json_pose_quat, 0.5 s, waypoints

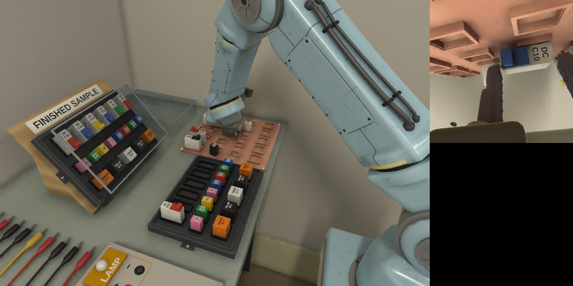R 474 -367 888, 0 -64 -77, 100 -1 0, 51. Base. Camera 265 350 1351, 30 -77 -57, -93 -37 1
{"arm": {"position": [0.474, -0.367, 0.888], "rotation": [0.241, 0.668, 0.662, -0.240], "gripper": 0.051}, "base": [0.000, 0.000, 0.000]}

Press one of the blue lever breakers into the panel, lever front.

{"arm": {"position": [0.477, -0.371, 0.882], "rotation": [0.242, 0.667, 0.662, -0.240], "gripper": 0.037}}
